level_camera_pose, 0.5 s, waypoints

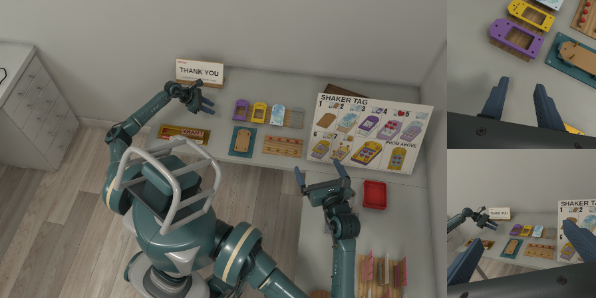R 220 1014 560, -20 20 96, 98 0 20, 110. L -129 1352 1059, 70 71 5, 8 -1 -100, 36. Base. Camera 1434, -5 85 53, 100 6 0
R555754390480520596598500520110 L468838515570571505508499400036 B500500500

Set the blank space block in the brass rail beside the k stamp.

L495842532567571522531499405036
